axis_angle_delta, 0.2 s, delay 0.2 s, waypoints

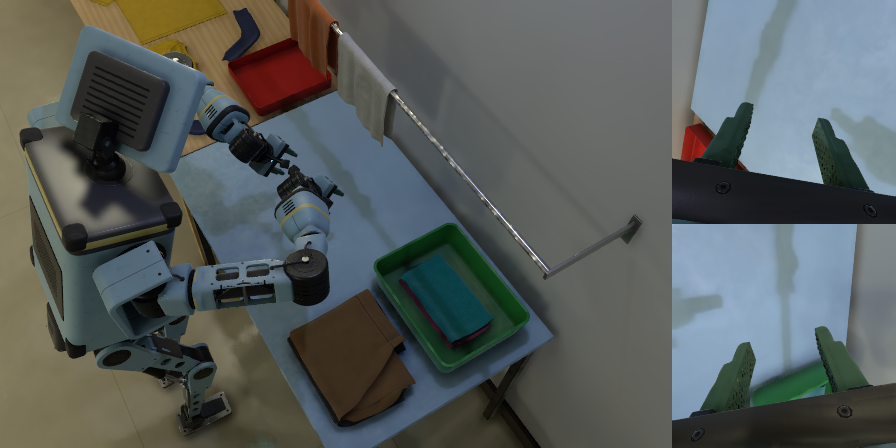R 576 -101 200, 57 10 -81, 79 19 58, 55. L 533 92 196, 57 10 -82, -80 -18 -58, 55. Base. Camera 47 -1034 1730, 27 47 -84, 86 -51 -1

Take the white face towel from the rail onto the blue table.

right position: 0.9 0.2 1.3; rotation: 0.11 -0.98 -0.16 16.6
left position: 2.2 0.6 1.3; rotation: 0.12 -0.97 -0.20 16.1
base: 0.0 0.0 0.0
